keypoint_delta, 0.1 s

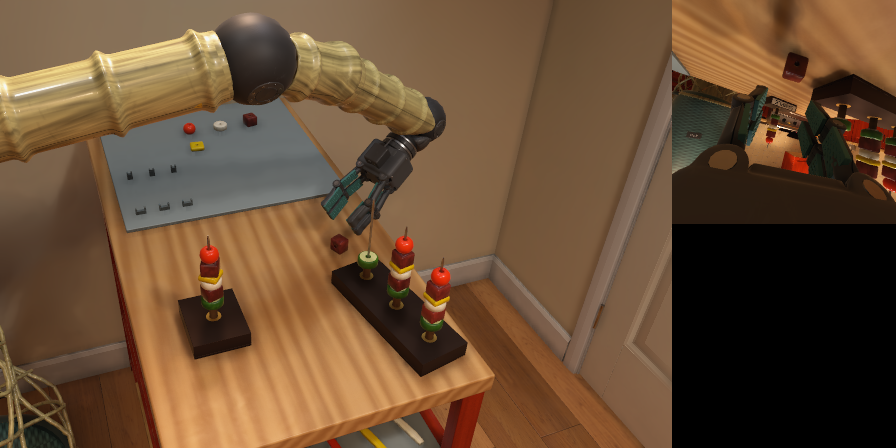R 53 723 1028, -60 53 -60, 71 0 -70, 52. Base. Camera 803, 3 59 81, 100 -5 0

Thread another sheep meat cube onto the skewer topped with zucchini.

R499504500 B500500500
